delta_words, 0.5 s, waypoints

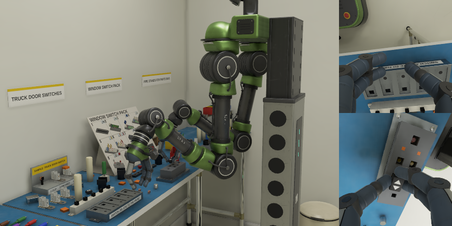R -2 472 1648, 6 100 -3, 99 -7 -8, 7, tips 0 -13 145, 12 7 146, -12 15 147. L -115 449 1256, 0 100 0, -65 0 -76, 26, tips 0 22 146, 12 -21 147, -12 -21 146. Base. Camera 545, 0 16 99, 100 1 0

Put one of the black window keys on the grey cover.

R left 2 down 9 near 6 tipaway 0 close 7t500507498i500496498m500492497 L away 1 tipaway 0 open 1t500500500i500500500m500500500 B500499500
